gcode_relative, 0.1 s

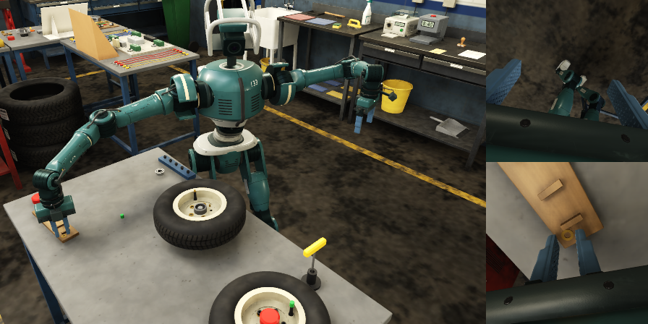R 354 -722 34, 0 0 -100, -13 99 0, 22. L 373 428 245, 0 0 -100, 52 -85 0, 110. Base. Camera 1487 -519 922, -79 31 -53, 36 93 1

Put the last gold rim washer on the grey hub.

T1 G91 G1 X-0.6 Y0.1 Z-2.0
